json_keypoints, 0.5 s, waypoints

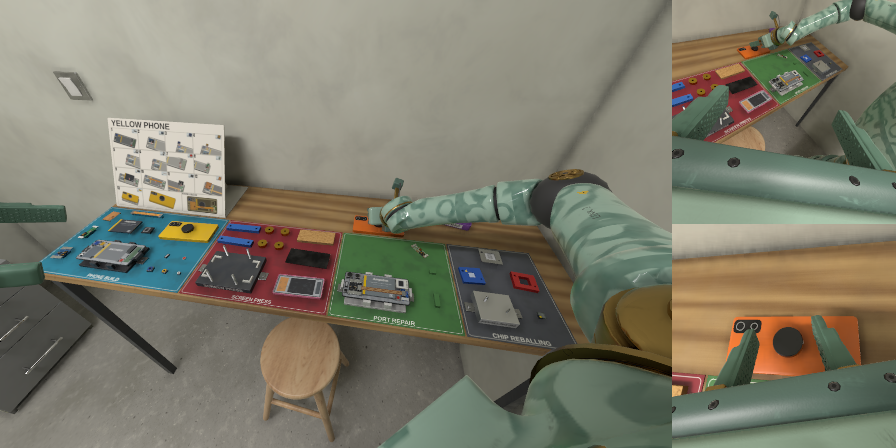R 587 -469 53, 69 -33 -65, -43 -90 0, 56. L 453 142 371, 1 -92 -39, -99 -5 9, 110. Base. Camera 126 -42 568, 64 -37 -67, -50 -87 0
{"right": {"points": [504.8, -429.4, 130.3, 603.9, -434.4, 52.7, 570.9, -503.3, 52.6]}, "left": {"points": [451.6, 252.2, 418.4, 388.6, 138.3, 377.3, 517.9, 145.1, 365.7]}, "base": [0.0, 0.0, 0.000]}

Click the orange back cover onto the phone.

{"right": {"points": [509.9, -430.7, 111.3, 608.9, -435.7, 33.6, 576.0, -504.6, 33.6]}, "left": {"points": [451.3, 252.2, 418.5, 388.2, 138.4, 377.4, 517.5, 145.1, 365.8]}}
